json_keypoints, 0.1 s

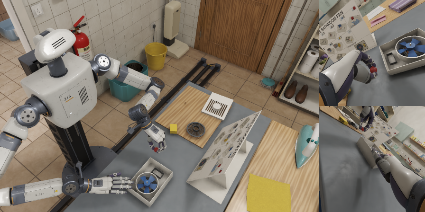R 467 -153 17, 28 27 -92, 65 65 39, 28, tips 55 104 74, 26 141 100, 4 153 102, -18 145 97, -39 121 88. L 526 109 92, 10 -11 -99, -98 -15 -8, 15, tips 15 -31 124, 24 -61 125, 6 -63 125, -10 -43 56, -22 -42 51. Base. Camera 922 -442 1156, -39 56 -74, 81 58 2
{"right": {"points": [433.8, -186.3, 127.0, 451.3, -169.1, 7.1, 482.8, -137.5, 26.0], "thumb": [55.2, 103.9, 74.2], "index": [26.1, 141.4, 99.8], "middle": [4.0, 153.3, 102.0], "ring": [-17.8, 145.2, 97.2], "little": [-39.3, 121.2, 87.5]}, "left": {"points": [513.9, 122.6, 210.5, 508.7, 106.5, 90.4, 543.5, 112.0, 93.4], "thumb": [15.2, -31.4, 124.2], "index": [23.7, -61.0, 125.3], "middle": [5.9, -62.5, 124.9], "ring": [-10.4, -43.2, 56.0], "little": [-22.1, -41.8, 50.9]}, "base": [0.0, 0.0, 0.000]}

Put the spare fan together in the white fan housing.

{"right": {"points": [433.8, -186.4, 127.0, 451.4, -169.0, 7.2, 482.7, -137.6, 26.0], "thumb": [56.1, 103.8, 74.2], "index": [26.9, 142.8, 97.8], "middle": [4.0, 153.4, 101.9], "ring": [-17.7, 144.6, 98.0], "little": [-39.7, 123.3, 84.5]}, "left": {"points": [536.5, 67.7, 208.9, 536.2, 56.8, 89.0, 556.6, 57.1, 90.7], "thumb": [16.1, -45.4, 120.2], "index": [22.5, -54.2, 123.2], "middle": [6.2, -55.6, 122.6], "ring": [-10.7, -42.7, 55.7], "little": [-21.5, -41.4, 51.3]}}
